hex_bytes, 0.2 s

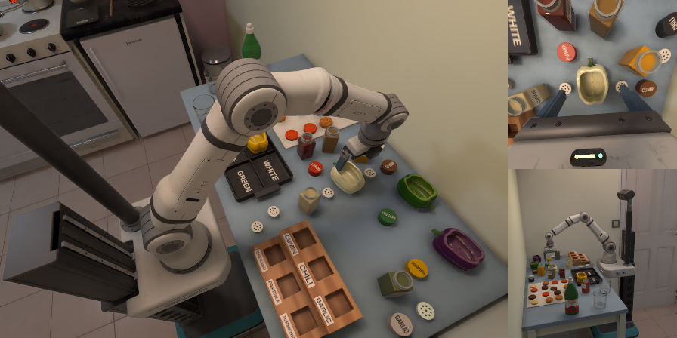R 271 659 470, -7 99 11, 89 1 46, 103. Base. Camera 787, -6 83 56, 100 7 0

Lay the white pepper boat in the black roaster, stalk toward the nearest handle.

75780D8487F780A7ED0FE800800800
